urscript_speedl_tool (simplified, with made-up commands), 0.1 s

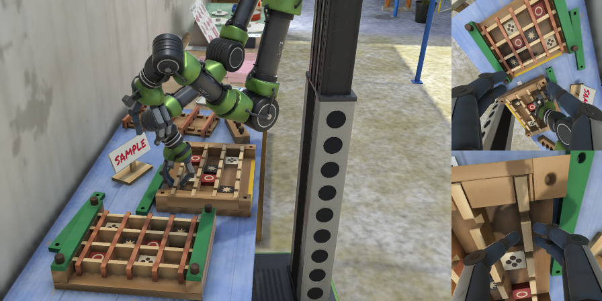R -155 852 1386, -7 99 8, -99 -8 10, 19, tips 0 -19 145, 12 18 147, -12 18 147. L -193 564 1151, -3 100 -2, -79 -1 62, 59, tips 0 39 146, 12 -38 147, -12 -38 147. Base. Camera 914, 0 47 88, 100 -1 0

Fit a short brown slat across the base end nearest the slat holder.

right: speedl(in_tool([-0.007, 0.010, -0.091, 0.00, 0.00, 0.00]), a=5)
right: rq_move(216)
right: set_thumb([0.000, 0.000, 0.000])
right: set_index([0.000, 0.000, 0.000])
right: set_middle([0.000, 0.000, 0.000])
left: speedl(in_tool([0.000, 0.000, 0.000, 0.00, 0.00, 0.00]), a=5)
left: rq_move(134)
left: set_thumb([0.000, 0.000, 0.000])
left: set_index([0.000, 0.000, 0.000])
left: set_middle([0.000, 0.000, 0.000])
set_base([0.000, 0.000, 0.00])
